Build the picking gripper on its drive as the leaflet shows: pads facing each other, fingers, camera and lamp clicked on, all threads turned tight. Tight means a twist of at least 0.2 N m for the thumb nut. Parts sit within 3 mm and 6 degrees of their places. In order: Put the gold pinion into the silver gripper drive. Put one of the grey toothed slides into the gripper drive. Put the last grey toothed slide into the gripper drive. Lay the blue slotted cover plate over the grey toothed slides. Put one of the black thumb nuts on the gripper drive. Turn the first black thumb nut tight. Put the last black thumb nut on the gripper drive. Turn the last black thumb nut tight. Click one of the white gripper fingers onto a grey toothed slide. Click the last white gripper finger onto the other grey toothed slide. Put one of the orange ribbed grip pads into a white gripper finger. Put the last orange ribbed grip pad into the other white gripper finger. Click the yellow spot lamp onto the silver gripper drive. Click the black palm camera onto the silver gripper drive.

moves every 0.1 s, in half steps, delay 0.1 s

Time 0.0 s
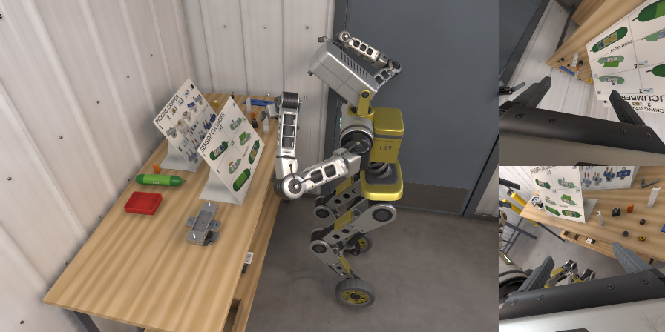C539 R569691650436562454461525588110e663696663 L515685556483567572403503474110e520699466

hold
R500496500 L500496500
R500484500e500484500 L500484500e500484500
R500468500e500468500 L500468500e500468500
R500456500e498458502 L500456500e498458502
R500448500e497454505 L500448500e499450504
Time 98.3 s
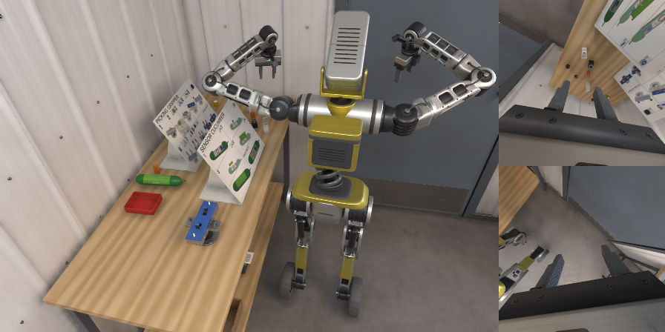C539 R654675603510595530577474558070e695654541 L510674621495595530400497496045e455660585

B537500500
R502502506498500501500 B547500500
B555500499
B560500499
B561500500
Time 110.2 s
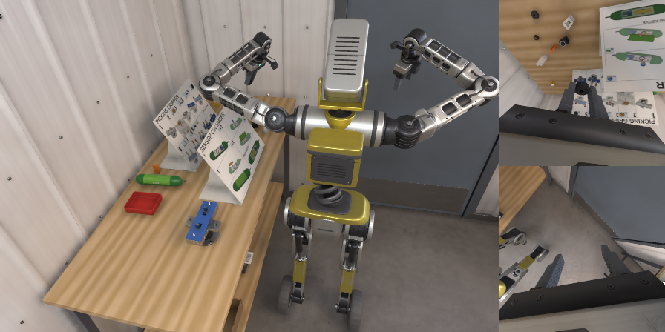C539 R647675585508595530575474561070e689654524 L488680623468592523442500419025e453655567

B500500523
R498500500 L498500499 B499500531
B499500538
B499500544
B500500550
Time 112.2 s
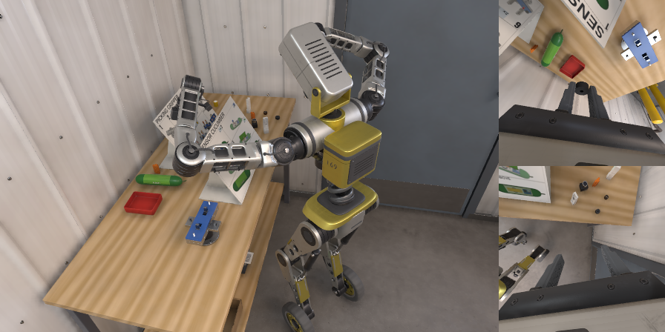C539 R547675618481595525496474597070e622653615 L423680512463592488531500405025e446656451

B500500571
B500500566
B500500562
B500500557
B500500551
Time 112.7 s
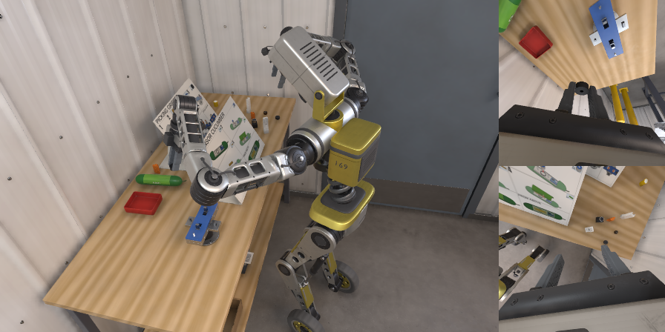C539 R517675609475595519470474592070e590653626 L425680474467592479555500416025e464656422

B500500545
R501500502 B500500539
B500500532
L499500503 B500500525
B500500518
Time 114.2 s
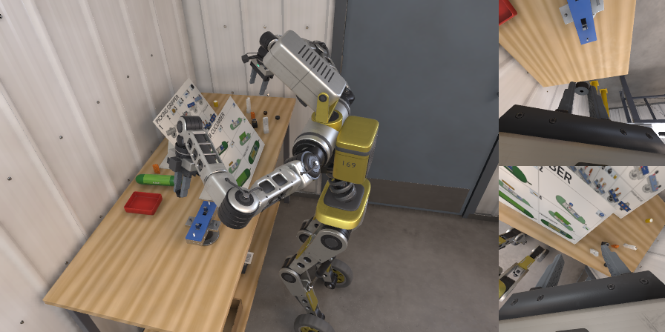C539 R497675598472595513452474584070e565654629 L434685448472592472571500429025e482656404

L501588506
L500594504
L499596503502502499500
L501596502
L500592500
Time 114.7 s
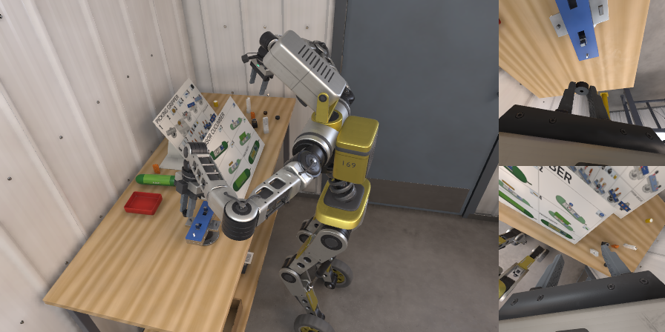C539 R497675598472595513452474584070e565654629 L434713450473592473570500429025e483665401

L500582500
L501558502
L502532499
L500514500
L500506500
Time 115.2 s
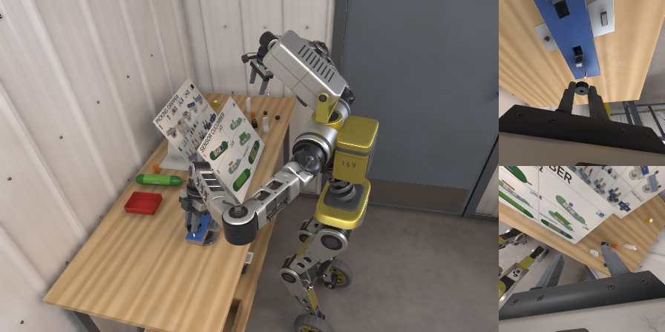C539 R497675598472595513452474584070e565654629 L435726449473592473570500429025e483668401

hold
L500500500
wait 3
L506506499
L511510499
L509512500
L503512501
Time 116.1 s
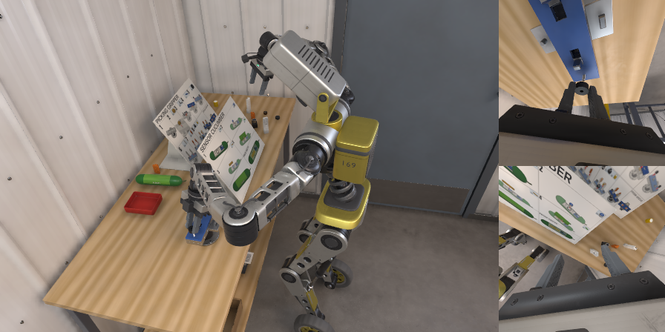C539 R497675598472595513452474584070e565654629 L436728449473592473570500429025e483669400

L500514500
L499512498
L500508500
hold
hold
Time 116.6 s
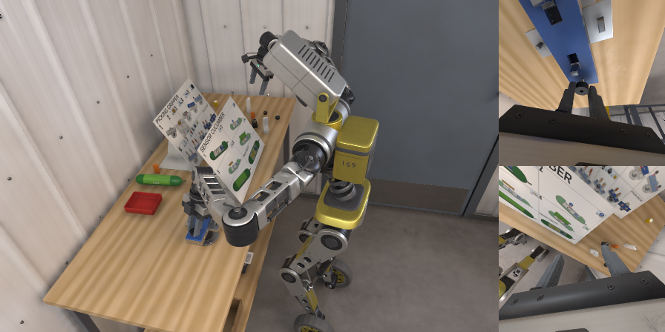C539 R497675598472595513452474584070e565654629 L436731449473592473570500429025e483669401

hold
L500506500
L500512500
L500510500
hold
hold
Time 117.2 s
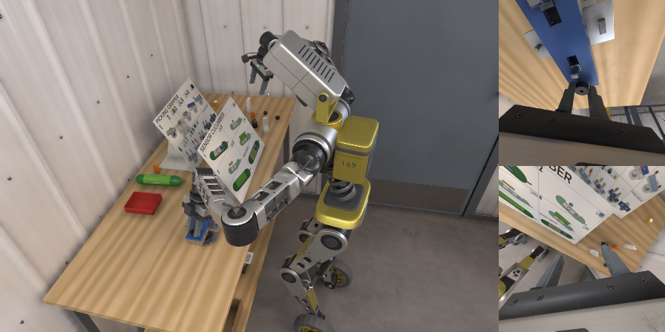C539 R497675598472595513452474584070e565654629 L436732450472592473570500429025e482669401

L502504499500500500510
hold
hold
hold
L500500500502500499500
L498500501506500495500
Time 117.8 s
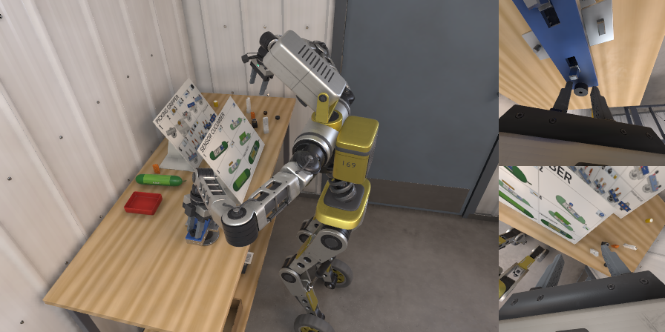C539 R497675598472595513452474584070e565654629 L436733449473592473570500429035e482670401

L498500501510500489500
L500502500516500482500
L502502499520500477500
L502502499525500478500
L501500502523500478500
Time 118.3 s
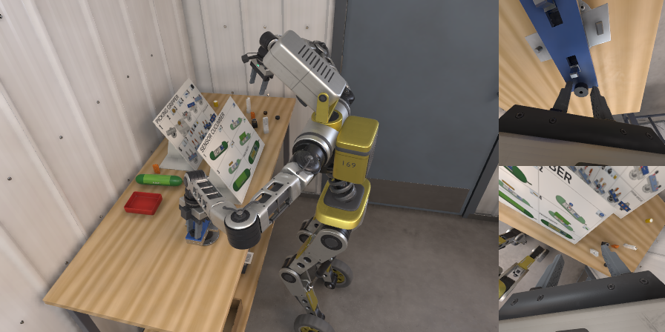C539 R497675598472595513452474584070e565654629 L436733449485598484570499429035e485671399

L501500502518500481500
L501500502514500487500
L500500500507500492500
hold
hold
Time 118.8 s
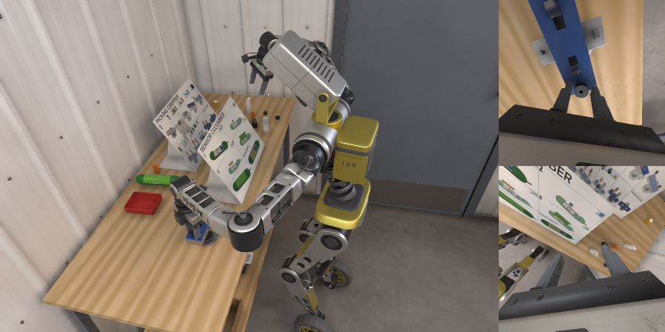C539 R497675598472595513452474584070e565654629 L436733450500600500570500429035e486672398

hold
hold
L500500500500492500500
L500500500500460500500
L500502500500428500500
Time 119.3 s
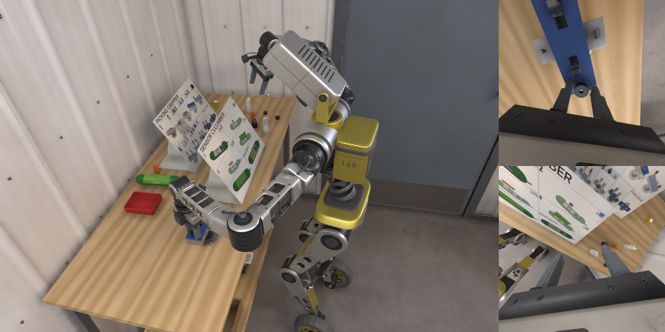C539 R497675598472595513452474584070e565654629 L436733450500600500579500439035e486671398

L499502498500412500500
L499500498501410502500
L500500500501410502500
L500500500500416500500
L500500500500448500500
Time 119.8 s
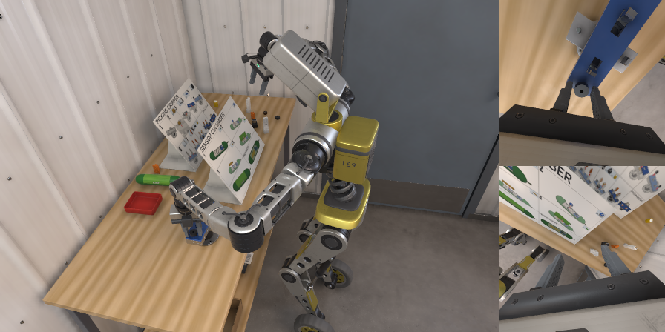C539 R497675598472595513452474584070e565654629 L436733450500600500600500510035e486672398

L500500500500482500500
hold
hold
L500500500500500500465
hold
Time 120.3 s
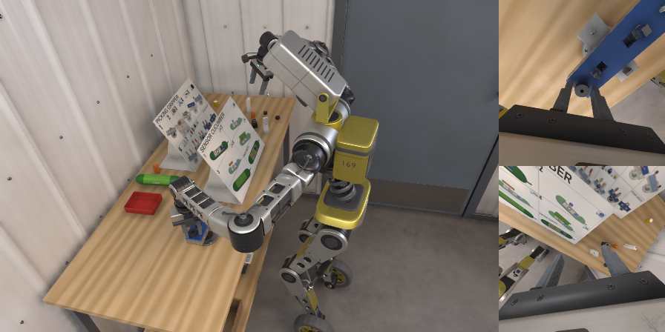C539 R497675598472595513452474584070e565654629 L436733449500600500597500525030e486672398

hold
hold
L500500500500524500500
L500500500500566500500
L500500500500596500500
L500500500499604498500
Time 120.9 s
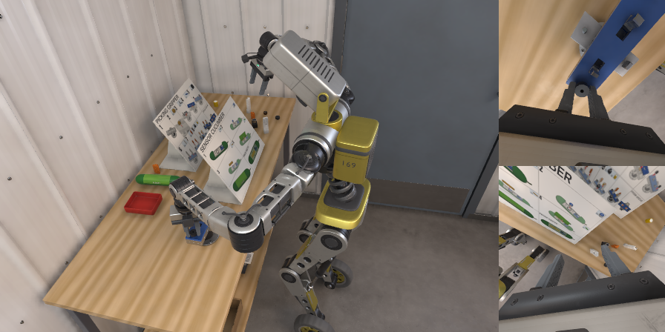C539 R497675598472595513452474584070e565654629 L436733449500600500600500492025e486672398

L500500500499604498500
L500500500500604500500
Re500500500 L502500499500604500500e500494500
L502500499499604498500
L502500499499604498500
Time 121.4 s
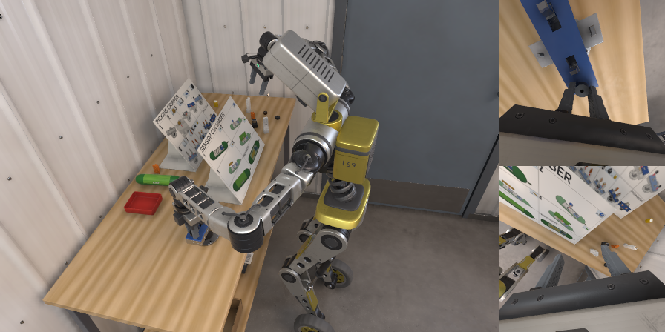C539 R497675598472595513452474584070e565654629 L436733450500600500548500412025e486672398

L502500499500604500500
L502500499500604500500
L504500498499604498500
L503500497499606498500
L503500497500606500500
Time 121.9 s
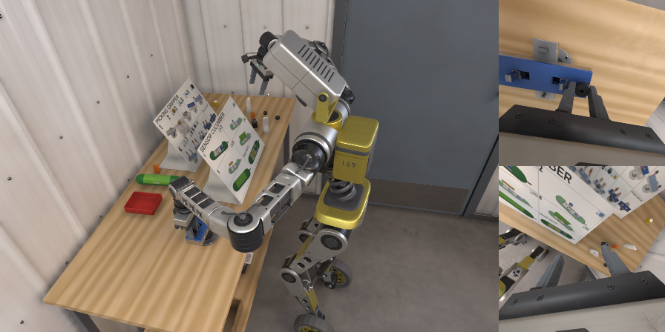C539 R497675598472595513452474584070e565654629 L436733450500600500461500408025e486672398

L503500497498604501500
L501500497497604499500
L501500497497604499500
Re500502500 L500500496498604501500e500494500
L500500496500604500500
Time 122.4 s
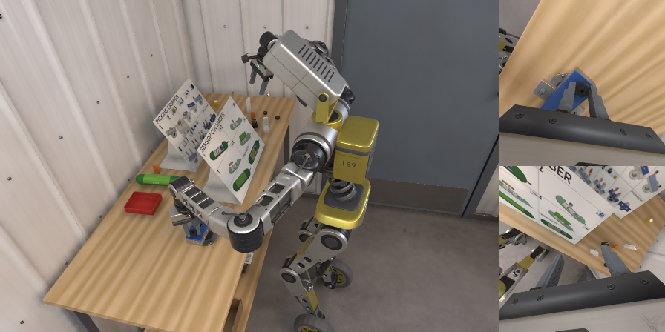C539 R497675598472595513452474584070e565654629 L436734450500600500400500494025e486672398

L500500496498604501500
L500500496498604501500
L498500496500604500500
L498500496500604500500
L498498496498604501500
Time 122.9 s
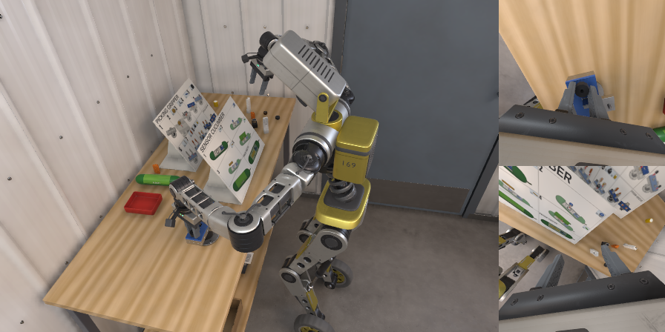C539 R497675598472595513452474584070e565654629 L436734450500600501441500581025e486672398

L498498496498604501500
L499498498498604501500
L497498499498604501500
L497498499500604500500e499494503
L497498499500580500500
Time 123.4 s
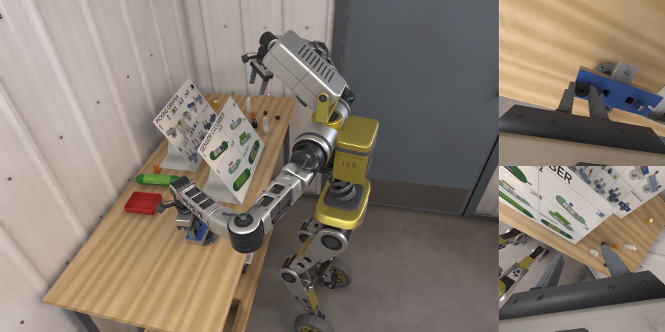C539 R497675598472595513452474584070e565654629 L436734450500600500526500597025e486673398

L497498499498538501500
hold
hold
L498498501500500500510
hold
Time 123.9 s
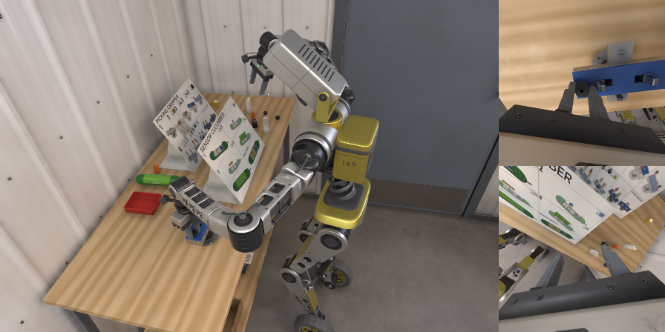C539 R497675598472595513452474584070e565653629 L436734450500600500559500581025e486672398

hold
hold
L502500499500492500500
L502500499500454500500
L500502500500412500500
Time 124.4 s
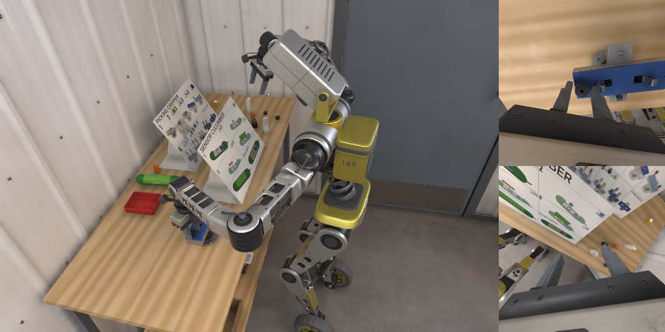C539 R497675598472595513452474584070e565653629 L436733450500600500553500585035e486672398

L500502500498396501500
L500500500498394501500
L500500500500392500500
L498498501501392502500
L500500500501392502500
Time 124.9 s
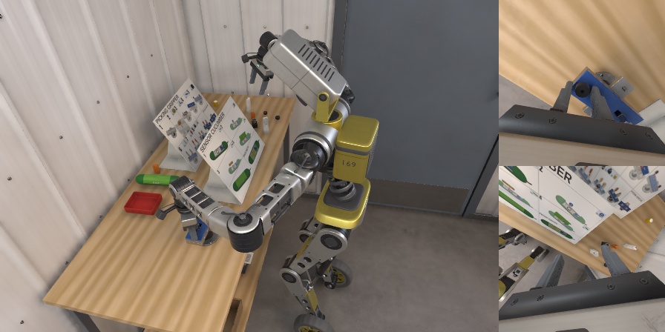C539 R497675598472595513452474584070e565653629 L436733450500600500458500591035e486672398

L500500500500394500500
Re502500499 L500500500500394500500e500494500
L500500500500392500500
L500498500501392502500
L502502499500392500500
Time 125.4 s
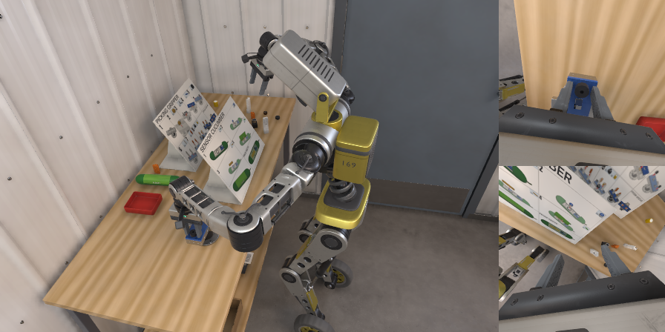C539 R497675598472595513452474584070e565653629 L436733450500600500402500521035e486672398

L500500500500392500500
L500500500500394500500
L500500500500394500500
L500500500500392500500
L500500500501392502500
